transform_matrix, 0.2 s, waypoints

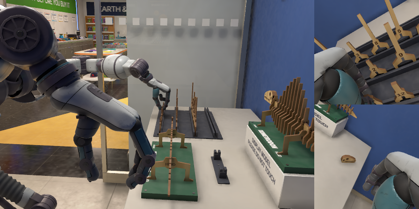R 652 -519 249, 0 -1 -100, 100 0 0, 50, tips 22 23 153, 30 93 155, 6 94 154. L 690 484 73, 6 1 -100, -98 -21 -6, 0, tips 21 -46 153, 25 -68 155, 9 -54 82. Base. Camera 754 -917 489, -6 96 -28, 100 7 1
right matrix: -0.002 1.000 0.001 0.652 1.000 0.002 -0.009 -0.519 -0.009 0.001 -1.000 0.249; gripper: 0.050; thumb: 0.022 0.023 0.153; index: 0.030 0.093 0.155; middle: 0.006 0.094 0.154
left matrix: 0.212 -0.975 0.061 0.690 -0.977 -0.212 0.014 0.484 -0.001 -0.062 -0.998 0.073; gripper: 0.000; thumb: 0.021 -0.046 0.153; index: 0.025 -0.068 0.155; middle: 0.009 -0.054 0.082
base: 0.000 0.000 0.000

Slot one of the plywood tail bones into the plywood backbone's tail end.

right index: 0.030 0.094 0.155
left matrix: 0.195 -0.979 0.061 0.690 -0.981 -0.195 0.013 0.484 -0.001 -0.062 -0.998 0.104; thumb: 0.022 -0.053 0.150; index: 0.026 -0.061 0.153; middle: 0.009 -0.055 0.079
